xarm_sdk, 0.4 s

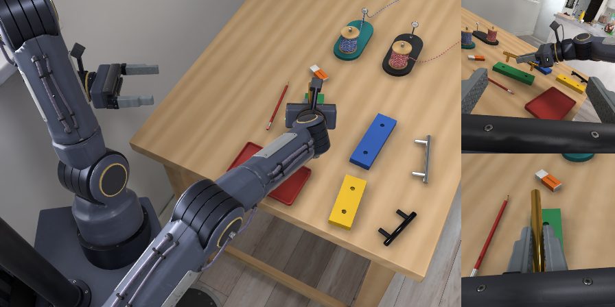R 546 406 80, 17 83 -54, 98 -20 0, 12. L 183 400 225, 100 -6 -7, -4 -97 22, 110. Camera 367 -342 977, -3 57 -82, 99 -9 -9
right.set_servo_cartesian([545.7, 405.9, 79.6, 179.8, -57.4, 78.6])
right.set_gripper_position(90)
left.set_servo_cartesian([182.6, 399.6, 225.0, 107.4, -76.4, 69.6])
left.set_gripper_position(850)

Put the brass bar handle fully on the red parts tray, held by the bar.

right.set_servo_cartesian([504.3, 362.7, 105.0, 179.6, -57.3, 96.6])
right.set_gripper_position(3)
left.set_servo_cartesian([182.7, 399.3, 225.1, 107.4, -76.5, 69.6])
